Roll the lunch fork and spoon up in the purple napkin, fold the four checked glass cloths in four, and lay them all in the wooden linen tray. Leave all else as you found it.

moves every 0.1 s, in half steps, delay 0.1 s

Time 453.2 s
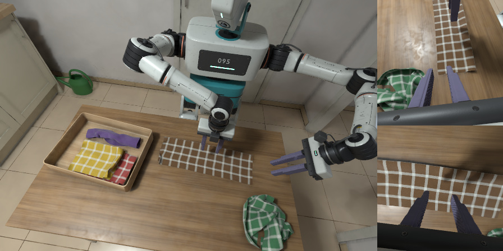C554 R535679350500600501598500479051e470586377 L590659323444582510517500599030e665601382

R494544500
R494542500500498500500
R496542498
R499544498
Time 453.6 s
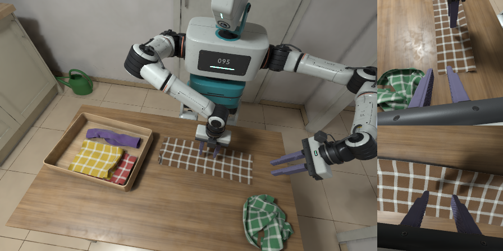C554 R534688350500600501598500479051e471591375 L590659323444582510517500599030e665600382

R500540500
R500524500
hold
hold
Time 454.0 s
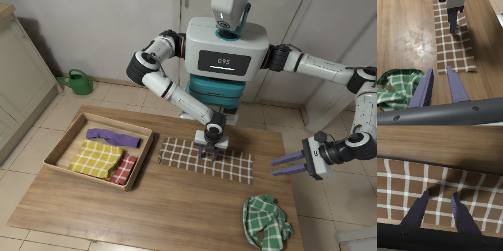C554 R534695350500600501598500479051e472594374 L590659323444582510517500599030e665600382

hold
hold
R500502500
R500504500
R500506500
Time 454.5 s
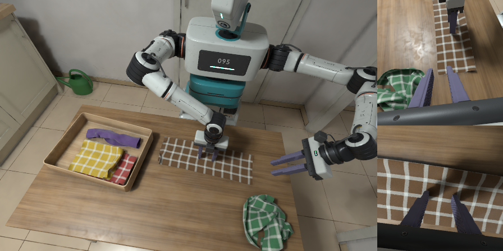C554 R534696350500600501598500479051e472594374 L590659323444582510517500599030e665600382

R500506500
R500508500
R500508500500500500497
hold
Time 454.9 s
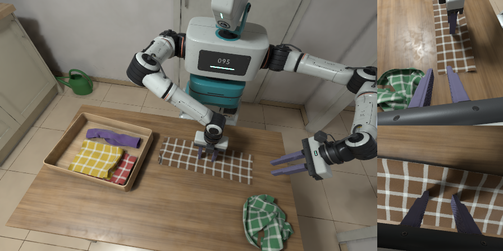C554 R534696350500600501598500479051e472594374 L590659323444582510517500599030e665600382

R500506500
hold
hold
hold
R500504500500500500494
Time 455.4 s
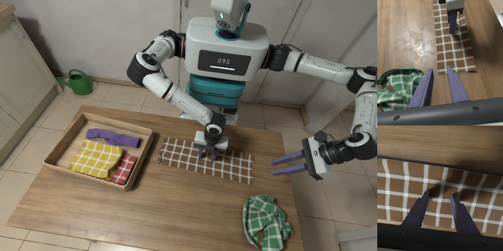C554 R534696350500600501598500479048e472594374 L590659323444582510517500599030e665600382

hold
R498504501500500500496
hold
R500506500500500500495
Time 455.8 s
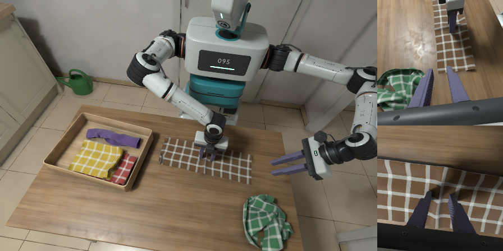C554 R534696350500600500598500479038e472594374 L590659323444582510517500599030e665600382

hold
R498504501502500499495
hold
R501506502500500500495
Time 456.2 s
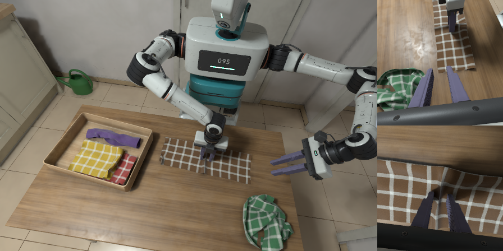C554 R534696350501600501598499479029e471595374 L590659323444582510517500599030e665600382

hold
R501504502500500500495
hold
R498506501502500499495
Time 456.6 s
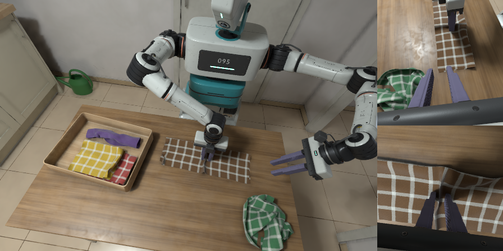C554 R534696350500600500598500479020e472594374 L590659323444582510517500599030e665600382

hold
R500506500500500500496
hold
hold
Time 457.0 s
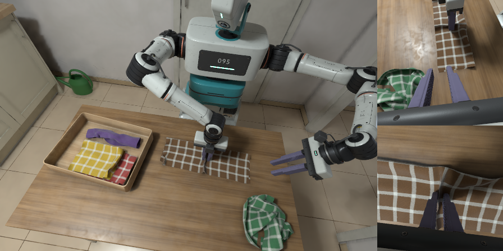C554 R534696350501600500598499479013e472594374 L590659323444582510517500599030e665600382

hold
R498494501501498502500
R497486503501498502517
R498484501
R497490500500500500540
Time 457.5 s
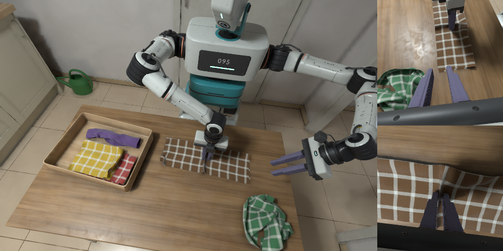C554 R534694350500600501598500480012e471593375 L590659323444582510517500599030e665600382

R499496498500500500540
R500500500500500500520
R500500500
hold
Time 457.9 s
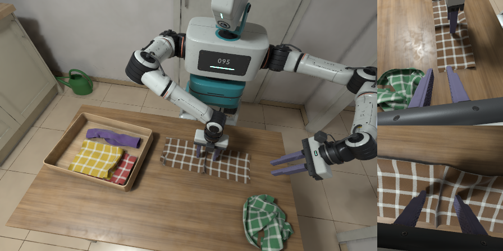C554 R533693350500600501598500480064e471593375 L590659323444582510517500599030e665600382

R500504500
R500508500
R500510500
R500508500
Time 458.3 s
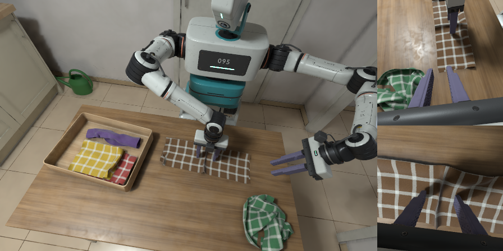C554 R533695350500600501598500480064e471593375 L590659323444582510517500599030e665600382

R500506500
R500502500
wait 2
R500500500
R500502500
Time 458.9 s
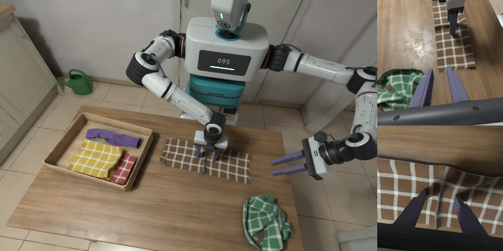C554 R533696350500600501598500480064e471594374 L590659323444582510517500599030e665600382

R500504500
R500504500
R500504500
R500504500
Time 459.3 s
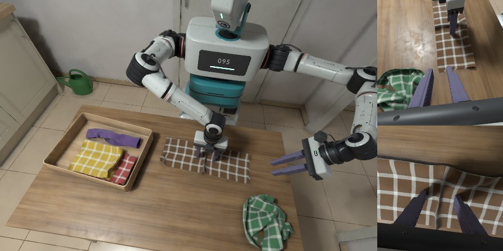C554 R533696350500600501598500480063e471595374 L590659323444582510517500599030e665600382

R500504500500500500495
R500506500
hold
hold
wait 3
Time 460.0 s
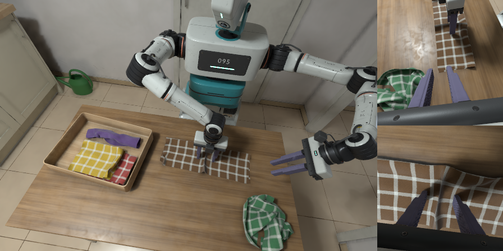C554 R534696350500600500598500480059e471595374 L590659323444582510517500599030e665600382

hold
R500504500500500500496
R500506500
hold
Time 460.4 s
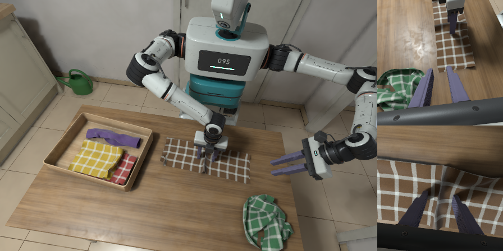C554 R534696350500600500598500480055e471595374 L590659323444582510517500599030e665600382

hold
R498506501500500500495
hold
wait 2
R498506501501500502495
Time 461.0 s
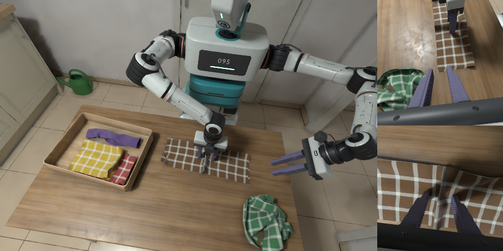C554 R534696350500600500598500480050e471595374 L590659323444582510517500599030e665600382

hold
hold
hold
R500506500500500500495
hold
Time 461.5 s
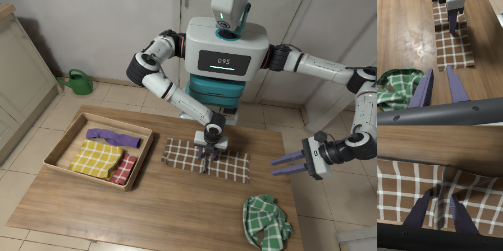C554 R534696350500600500598500480041e471595374 L590659323444582510517500599030e665600382

R498508501
hold
R498506501500500500496
hold
hold
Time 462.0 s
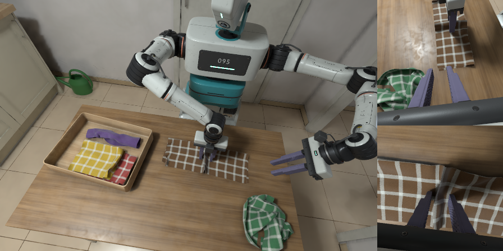C554 R534696350500600500598500480037e471595374 L590659323444582510517500599030e665600382

hold
R498506501501500502494
hold
hold
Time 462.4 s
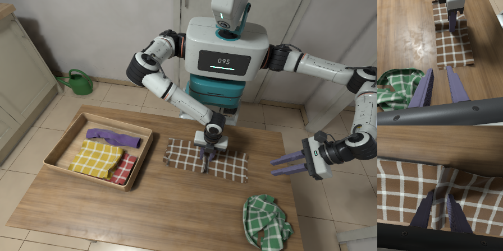C554 R534696350500600500598500480032e471595374 L590659323444582510517500599030e665600382

hold
R498508501500500500496
R498506501
hold
hold
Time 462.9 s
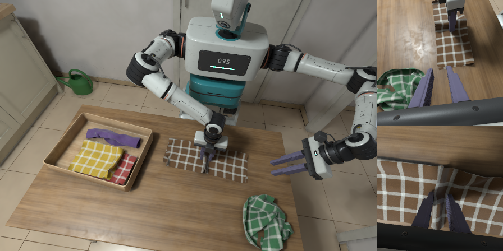C554 R534696350500600500598500480028e471595374 L590659323444582510517500599030e665600382

R498506501501500502495
hold
hold
hold
R498506501500500500495
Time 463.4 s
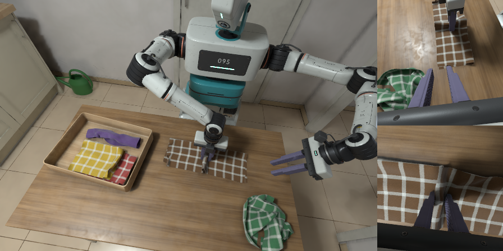C554 R534696350500600500598500480024e471595374 L590659323444582510517500599030e665600382

hold
hold
hold
R498506501501500502495
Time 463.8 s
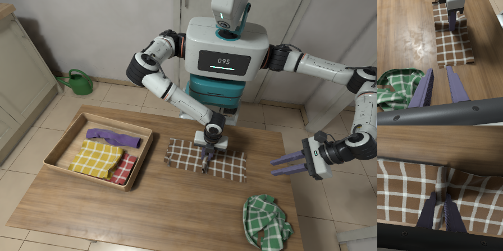C554 R534696350500600500598500480019e471595374 L590659323444582510517500599030e665600382

hold
R500508500500500500500
hold
R498506501500500500493
hold
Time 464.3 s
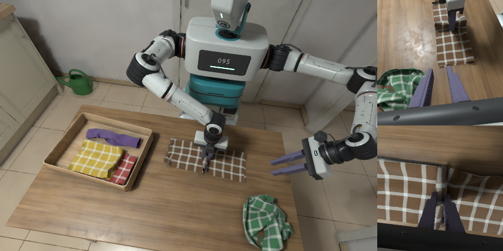C554 R534696350500600500598500480014e471595374 L590659323444582510517500599030e665600382

hold
hold
hold
R498508501
hold
hold
hold
R498506501
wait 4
R498490501
R498474501
R499464498500500500492
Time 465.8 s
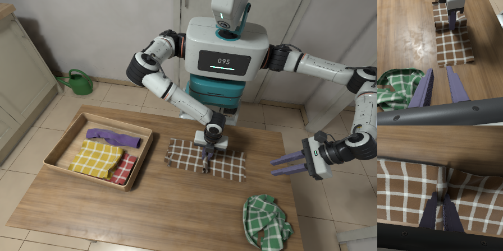C554 R534694350500600500598500480013e471593375 L590659323444582510517500599030e665600382

R499462498
R500464500
R500464500
R500464500
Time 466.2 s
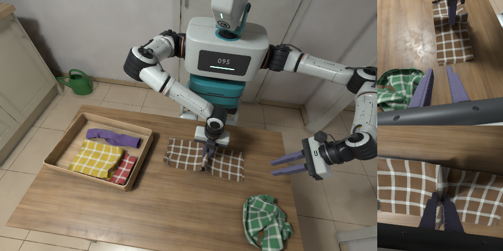C554 R533686350500600500598500480013e469589376 L590659323444582510517500599030e665600382

R500464500
R500464500
R500466500
R500480500
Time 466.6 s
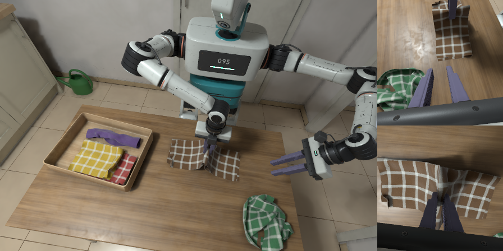C554 R533678350500600500598500480013e468586378 L590659323444582510517500599030e665600382

R500494500
hold
hold
hold
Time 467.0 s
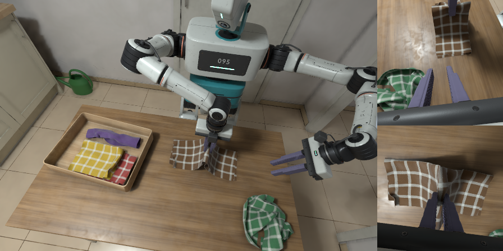C554 R533676350500600500598500480013e468586378 L590659323444582510517500599030e665600382

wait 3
R500482500e502484506
R500464500
R500456500
R500458500
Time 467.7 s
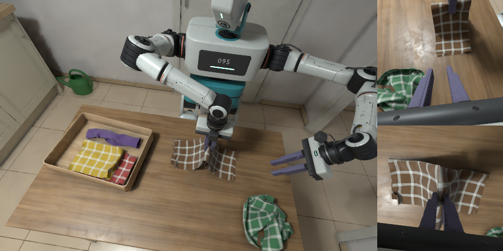C554 R533671350500600500598500480013e468582380 L590659323444582510517500599030e665600382

R499458498
R499458498
R500458500
R500462500
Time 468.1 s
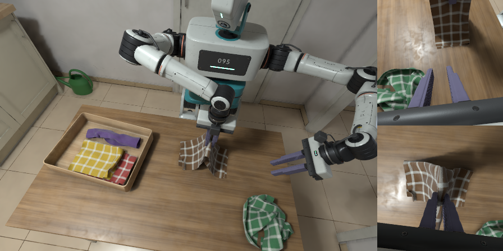C554 R533662350500600500598500480013e467579382 L590659323444582510517500599030e665600382

R500476500
hold
hold
hold
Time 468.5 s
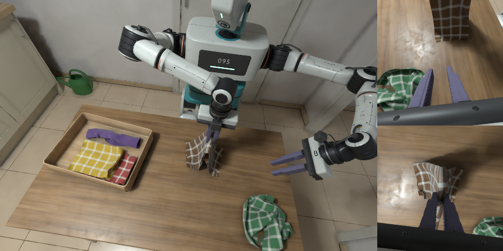C554 R533658350500600500598500480013e467577382 L590659323444582510517500599030e665600382

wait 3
R497476500500508500500
R494452500500514500500
R492444499500516500500e497472518
R489450499501518502500e498472520
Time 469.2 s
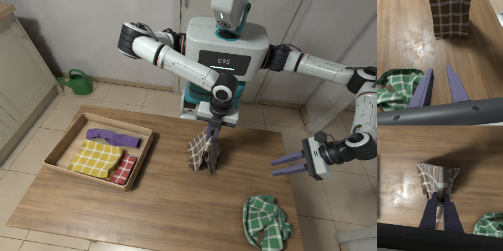C554 R533652349500600500597500475012e466575384 L590659323444582510517500599030e665600382

R486456499501522502500
R483462499500524500500
R480466498500526500500
R477472498500528500500
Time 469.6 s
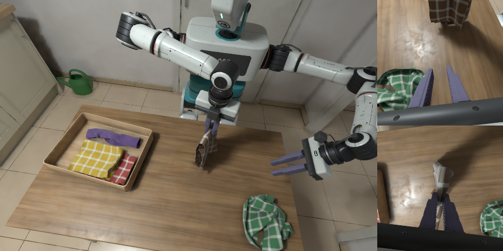C554 R529641349500600500590500457012e465569388 L590659323444582510517500599030e665600382

R477476498500530500500
R476478499501530502500
R476478499501528502500
R476478499500528500500
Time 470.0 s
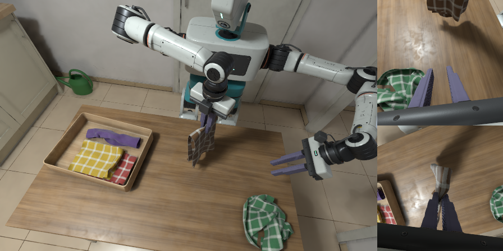C554 R524636349500600501579501438009e462567392 L590659323444582510517500599030e665600382

R475478498500528500500e490484519
R475480498498528501500
R475480498498530501500
R473480496500530500500
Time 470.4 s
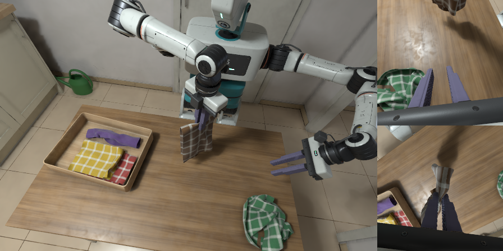C554 R519631349500600500563500422009e459564396 L590659323444582510517500599030e665600382

R472482498500528500500
R470484499500528500500
R469488498500528500500
R465490496501530502500
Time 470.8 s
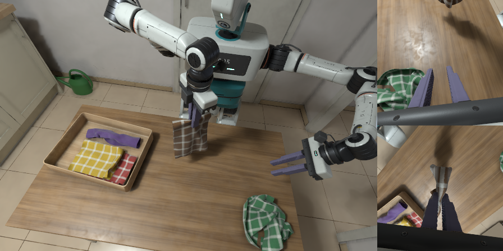C554 R512628348500600500544500410009e456563399 L590659323444582510517500599030e665600382

R463492497501530502500
R461494497500528500500e483494520
R458496497498528501500
R458496497498528501500
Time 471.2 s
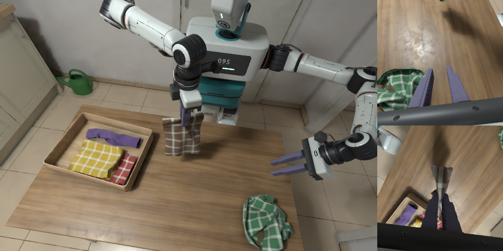C554 R505626347500600501525501403009e453562401 L590659323444582510517500599030e665600382

R459498495500528500500
R459498495500528500500
R458498497500528500500
R456498495500530500497
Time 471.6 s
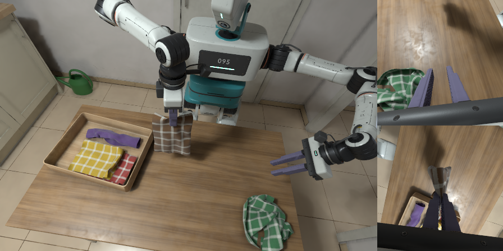C554 R494626346500600500501500400006e448563406 L590659323444582510517500599030e665600382

R456498495501530502500
R458498497501528502500e489496515
R458496497498528501500
R458496497498530501500
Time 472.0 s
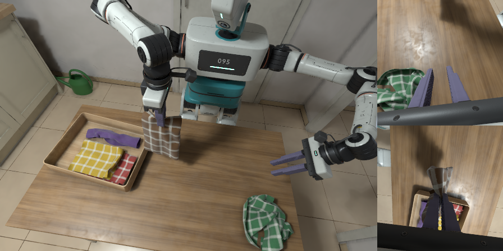C554 R485625345500600501478501402005e444563409 L590659323444582510517500599030e665600382

R456498495500530500500
R456498495500528500500
R458498497500528500500e478516505
R458498497498528501500e479518503
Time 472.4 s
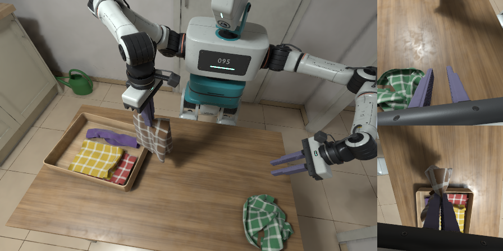C554 R476625344500600500460500409005e442563411 L590659323444582510517500599030e665600382

R455500496501528502500e485510507
R455498496501530502500
R456496498498530501500
R455498499498528501500
